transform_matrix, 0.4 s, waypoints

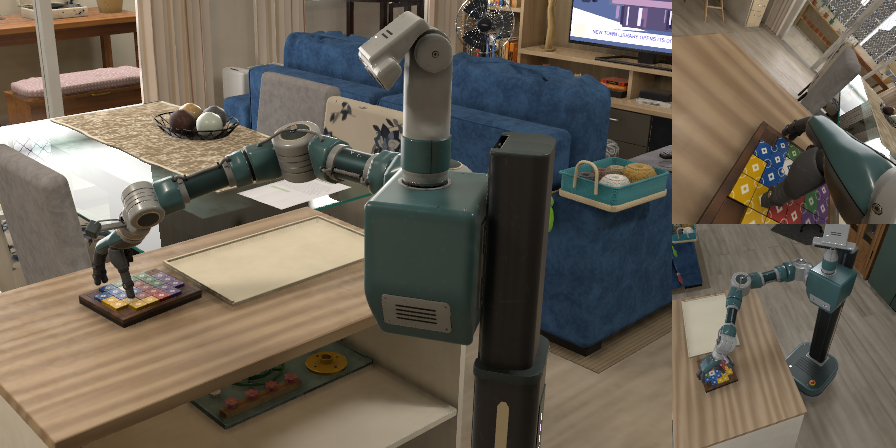R 737 -156 42, -1 0 -100, 92 -40 -1, 91, tips 15 -6 124, 24 99 126, 7 99 125, -10 40 63, -21 39 56. Base. Camera -241 1220 788, 32 -88 -35, -94 -34 0
matrix: 0.397 0.918 -0.005 0.737 0.918 -0.397 0.004 -0.156 0.001 -0.007 -1.000 0.042; gripper: 0.091; thumb: 0.015 -0.006 0.124; index: 0.024 0.099 0.126; middle: 0.007 0.099 0.125; ring: -0.010 0.040 0.063; little: -0.021 0.039 0.056
base: 0.000 0.000 0.000

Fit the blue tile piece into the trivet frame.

matrix: 0.394 0.919 -0.003 0.738 0.919 -0.394 0.002 -0.156 0.001 -0.003 -1.000 0.044; gripper: 0.090; thumb: 0.015 -0.006 0.125; index: 0.024 0.100 0.126; middle: 0.007 0.100 0.125; ring: -0.010 0.040 0.065; little: -0.021 0.039 0.059
base: 0.000 0.000 0.001
